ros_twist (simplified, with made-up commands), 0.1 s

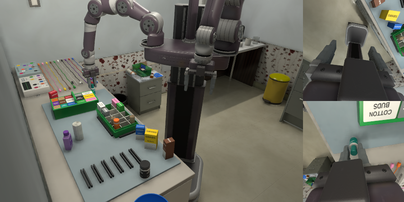R 58 -589 76, 0 0 -100, 77 -64 0, 26. L 335 100 299, 0 0 -100, 0 -100 0, 94. Base. Camera 1185 134 718, -83 -24 -50, -28 96 2

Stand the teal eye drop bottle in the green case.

right_twist: {linear: {x: 0.000, y: 0.000, z: 0.000}, angular: {x: 0.00, y: 0.00, z: 0.00}}
right_gripper: {position: 0.023}
left_twist: {linear: {x: 0.000, y: 0.000, z: 0.000}, angular: {x: 0.00, y: 0.00, z: 0.00}}
left_gripper: {position: 0.094}
cmd_vel: {linear: {x: 0.000, y: 0.000}, angular: {z: 0.00}}
